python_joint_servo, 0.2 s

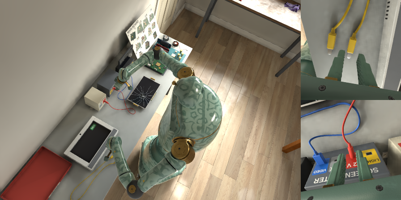R joints 68 53 -78 105 89 -97 103, 486 -285 94, 20 -8 -98, 36 93 0, 21. L joints 60 43 -78 106 93 -102 -32, 417 194 37, 0 0 -100, 81 -58 0, 24. Torso joints 368. Base. Camera 350 618 1525, -7 -51 -86, -98 -12 15
right.servo_j([1.187, 0.926, -1.363, 1.835, 1.557, -1.693, 1.803])
right.gripper.move(0.021)
left.servo_j([1.044, 0.749, -1.366, 1.848, 1.630, -1.777, -0.561])
left.gripper.move(0.024)
torso.move(0.368)
base.move(0.000, 0.000, 0.000)

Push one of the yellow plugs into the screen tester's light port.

left.servo_j([1.007, 0.735, -1.368, 1.812, 1.578, -1.736, -0.590])
